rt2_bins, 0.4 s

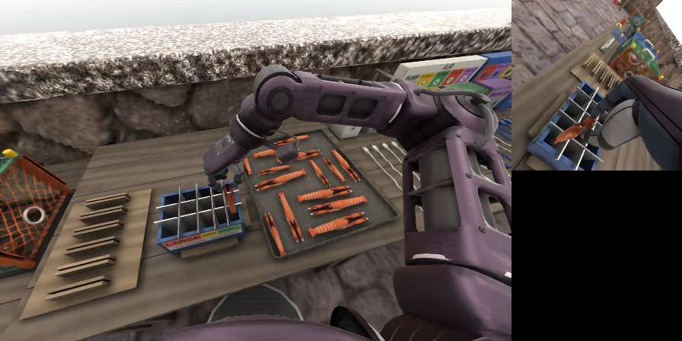R 332 52 227, -1 0 -100, -25 97 0, 10, tips 12 22 105, 13 53 106, 6 37 59, -8 34 53, -18 33 48. Base. Head -1 50. Camera 128 -4 519, 64 -2 -77, -3 -100 0

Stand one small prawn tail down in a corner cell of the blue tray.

0 128 129 82 130 126 128 255 128 128 128 128 128 128 128 128 128 128 128 128 128 128 128 128 128 128 128 128
